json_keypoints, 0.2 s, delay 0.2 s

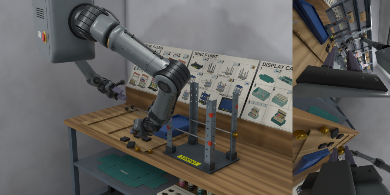R 288 -44 95, -3 86 -51, -89 20 40, 24. L 386 333 161, 13 -99 -1, -53 -7 84, 37. Base. Camera -413 -1562 754, 43 86 -28, 89 -45 -1
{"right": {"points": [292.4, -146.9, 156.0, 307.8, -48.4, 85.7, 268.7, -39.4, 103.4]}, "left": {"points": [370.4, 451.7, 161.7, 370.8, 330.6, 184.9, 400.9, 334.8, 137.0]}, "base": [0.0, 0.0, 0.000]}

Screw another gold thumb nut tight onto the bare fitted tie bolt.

{"right": {"points": [292.2, -147.7, 156.1, 297.5, -46.8, 90.4, 278.6, -42.5, 98.9]}, "left": {"points": [370.2, 451.1, 161.4, 370.5, 330.0, 184.6, 400.6, 334.2, 136.7]}, "base": [7.1, -109.3, 0.047]}
